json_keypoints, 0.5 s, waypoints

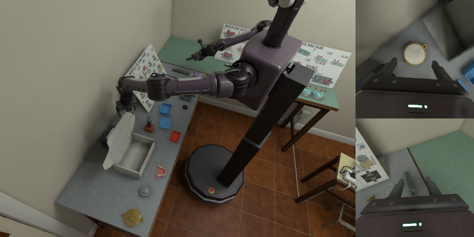R 620 -282 157, 76 4 -65, 5 -100 0, 59. L 599 392 91, 19 -7 -98, -33 -94 1, 95. Base. Camera -90 845 1039, 35 -52 -78, -77 -64 8
{"right": {"points": [528.0, -286.7, 234.6, 617.5, -242.7, 157.2, 621.7, -321.1, 157.2]}, "left": {"points": [575.2, 400.8, 208.5, 579.7, 337.9, 91.4, 617.3, 446.4, 90.8]}, "base": [0.0, 0.0, 0.000]}

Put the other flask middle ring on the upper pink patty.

{"right": {"points": [527.6, -286.9, 234.9, 617.0, -242.8, 157.4, 621.2, -321.2, 157.5]}, "left": {"points": [589.0, 395.8, 141.0, 594.1, 333.4, 23.6, 631.4, 442.0, 23.7]}}
